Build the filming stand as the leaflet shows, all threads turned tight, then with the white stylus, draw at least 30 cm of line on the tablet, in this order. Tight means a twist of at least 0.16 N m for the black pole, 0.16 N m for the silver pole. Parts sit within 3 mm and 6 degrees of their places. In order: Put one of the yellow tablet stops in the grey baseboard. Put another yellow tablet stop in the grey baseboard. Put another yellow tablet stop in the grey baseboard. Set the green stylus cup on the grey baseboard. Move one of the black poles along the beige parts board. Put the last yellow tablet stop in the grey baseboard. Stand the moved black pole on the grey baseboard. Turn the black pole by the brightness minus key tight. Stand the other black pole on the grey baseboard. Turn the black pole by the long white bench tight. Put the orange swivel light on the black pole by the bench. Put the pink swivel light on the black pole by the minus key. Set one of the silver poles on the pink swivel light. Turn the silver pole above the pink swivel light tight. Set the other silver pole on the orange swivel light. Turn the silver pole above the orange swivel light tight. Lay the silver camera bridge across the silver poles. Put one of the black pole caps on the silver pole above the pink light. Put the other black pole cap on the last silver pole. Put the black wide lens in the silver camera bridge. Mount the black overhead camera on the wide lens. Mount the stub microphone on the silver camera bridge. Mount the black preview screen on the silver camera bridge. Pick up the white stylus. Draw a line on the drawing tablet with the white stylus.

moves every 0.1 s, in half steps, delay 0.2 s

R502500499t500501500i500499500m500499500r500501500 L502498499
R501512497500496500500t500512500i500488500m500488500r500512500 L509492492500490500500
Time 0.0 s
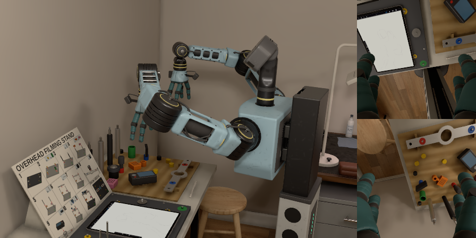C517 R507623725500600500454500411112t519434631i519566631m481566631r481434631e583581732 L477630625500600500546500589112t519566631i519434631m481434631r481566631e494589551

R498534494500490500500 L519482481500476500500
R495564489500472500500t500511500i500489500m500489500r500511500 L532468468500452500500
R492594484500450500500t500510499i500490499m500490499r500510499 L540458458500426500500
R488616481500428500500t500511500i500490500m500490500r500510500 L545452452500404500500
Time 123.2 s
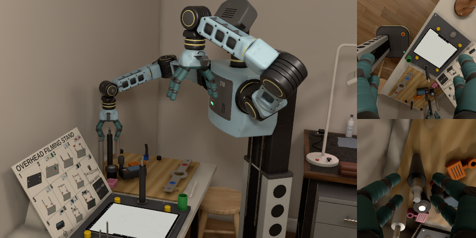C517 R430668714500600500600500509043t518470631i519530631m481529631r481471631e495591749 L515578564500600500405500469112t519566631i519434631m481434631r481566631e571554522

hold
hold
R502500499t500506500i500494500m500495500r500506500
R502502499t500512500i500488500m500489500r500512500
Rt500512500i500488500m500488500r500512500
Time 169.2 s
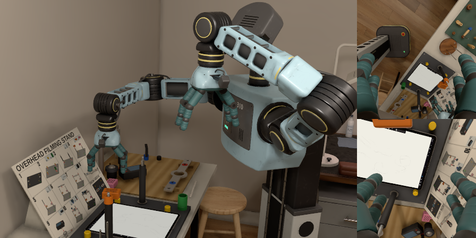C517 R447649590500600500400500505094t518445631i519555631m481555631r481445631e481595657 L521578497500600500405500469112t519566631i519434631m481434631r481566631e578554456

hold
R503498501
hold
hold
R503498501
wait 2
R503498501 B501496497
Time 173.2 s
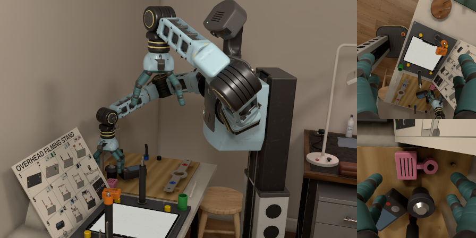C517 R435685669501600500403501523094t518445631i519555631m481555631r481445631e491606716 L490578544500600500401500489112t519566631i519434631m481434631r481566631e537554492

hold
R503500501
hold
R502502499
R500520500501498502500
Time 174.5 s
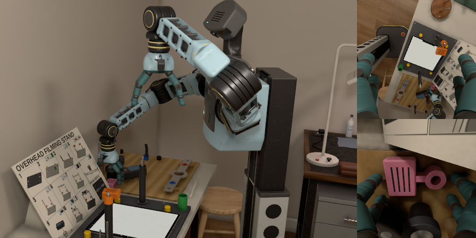C517 R435698669500600500403500523094t518445631i519555631m481555631r481445631e490611713 L490578544500600500401500489112t519566631i519434631m481434631r481566631e537554492

R503502501t501512500i500488500m500489500r500512500
Rm500489500r500512500
Rt500506500i500494500m500495500r500505500
Rt500514499i500478499m500479499r500521499
Rt500534494i500449487m500451487r500548487
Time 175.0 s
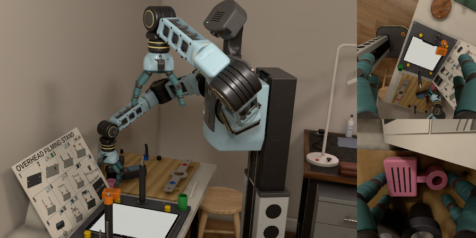C517 R435699669500600500403500523077t519454631i519547631m481546631r481455631e490612713 L490578544500600500401500489112t519566631i519434631m481434631r481566631e537554492

Rt500549483i500430465m500434465r500566465
R502494499t500545486i500434470m500451473r500548473
R502472499500504500500t500547484i500434469m500479486r500521486
R504444500500510500500t500540489i500441477m500488494r500512494
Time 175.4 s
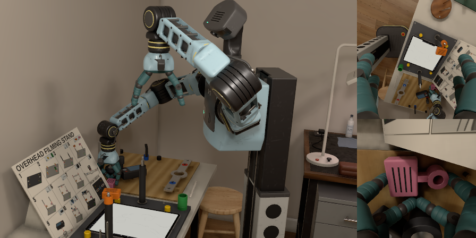C517 R435699669500600500403500523072t519458630i519546631m481505623r481495623e490612713 L490578544500600500401500489112t519566631i519434631m481434631r481566631e537554492

R512406500498522501500t499534493i500449485m500496499r500505499
R521378499500538500500t499527496i500458491m500503502r500497502e514450534
R536362496500552500500t500520498i500468495m500512504r500489504
R550358492500560500500t500513500i500478499m500520506r500480506
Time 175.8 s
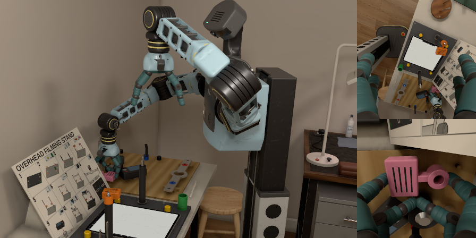C517 R436688669499600500405499530072t519458630i519547631m481506624r481494624e491608715 L490578544500600500401500489112t519566631i519434631m481434631r481566631e537554492

R569362485499564498500t500511500i500481499m500520505r500480505
R583372478499566498500t500510500i500483499m500516503r500484503
R598386464501568497500t500510500i500484499m500510501r500490501
R608404450501568497500i500485500m500507501r500493501
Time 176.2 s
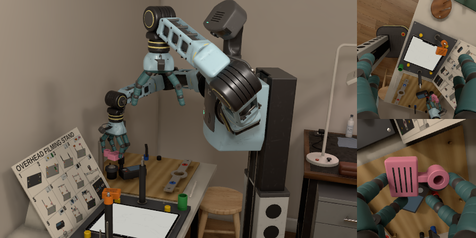C517 R445664667498600500421499562074t518457631i519547631m481524630r481477630e497599722 L490578544500600500401500489112t519566631i519434631m481434631r481566631e537554493

R614424430501568497500t500509500i500486500r500495501
R612442412499568498500m500504500
R603462394499568498500i500487500r500497500e439500453
R593480381499566498500m500502500e417506425
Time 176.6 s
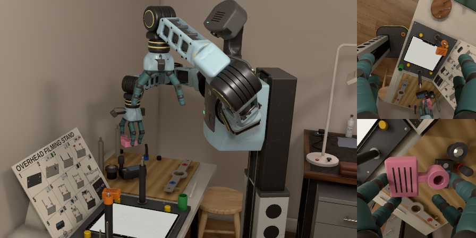C517 R463648657498600500452499588075t518457631i519548631m481532631r481468631e500595725 L490578544500600500401500489112t519566631i519434631m481434631r481566631e537554493

R582496372499564498500
R571506374499558498500t500508500
R557510392498544497500m500501500
R541510419499528498500
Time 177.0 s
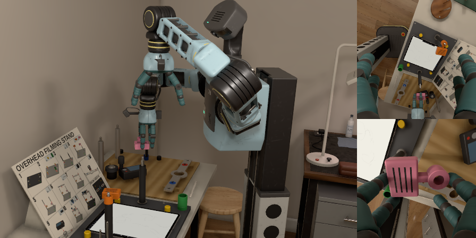C517 R478644637498600501490499599075t518457631i519548631m481534631r481466631e487596715 L490578544500600500401500489112t519566631i519434631m481434631r481566631e537554493

R525508453
Ri499487500
hold
R503500501497500499500i499487500
